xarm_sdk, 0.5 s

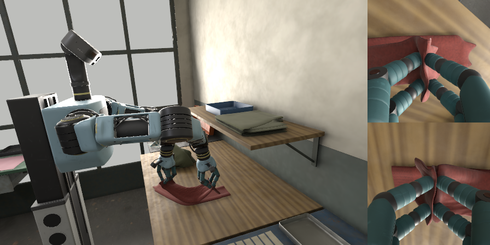R 528 -81 88, 21 -1 -98, -98 0 -21, 1, tips 19 -1 129, 19 15 129, -19 12 129, -19 -5 127. L 340 38 86, -9 13 -99, -53 83 16, 0, tips 18 2 131, 19 -13 132, -19 -11 132, -19 5 132. Base. Camera 231 -821 589, 24 94 -25, 96 -27 -8
right.set_servo_cartesian([528.2, -80.8, 87.5, -168.2, -0.3, -90.2])
right.set_gripper_position(5)
right.move_thumb(18.6, -1.4, 128.8)
right.move_index(18.6, 15.5, 129.5)
right.move_middle(-18.6, 11.6, 128.7)
right.move_ring(-18.6, -4.6, 127.5)
left.set_servo_cartesian([340.0, 38.4, 86.1, 170.9, 0.0, -147.2])
left.set_gripper_position(0)
left.move_thumb(18.3, 2.1, 131.2)
left.move_index(18.6, -13.5, 132.0)
left.move_middle(-18.6, -11.2, 131.9)
left.move_ring(-18.6, 5.2, 131.8)
base.move(0.0, 0.0, 0.0)

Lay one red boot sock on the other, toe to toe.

right.set_servo_cartesian([537.4, -66.6, 63.1, -168.1, -0.4, -90.2])
right.set_gripper_position(0)
right.move_thumb(18.6, 15.3, 118.5)
right.move_index(18.6, -12.4, 113.9)
right.move_middle(-18.6, -12.7, 115.4)
right.move_ring(-18.6, 16.9, 113.8)
left.set_servo_cartesian([342.7, 55.6, 61.6, 168.4, -0.1, -147.2])
left.move_thumb(18.3, -19.9, 117.2)
left.move_index(18.6, 22.6, 109.7)
left.move_middle(-18.6, 24.4, 109.0)
left.move_ring(-18.6, -27.2, 107.9)
base.move(0.1, -0.2, 0.0)
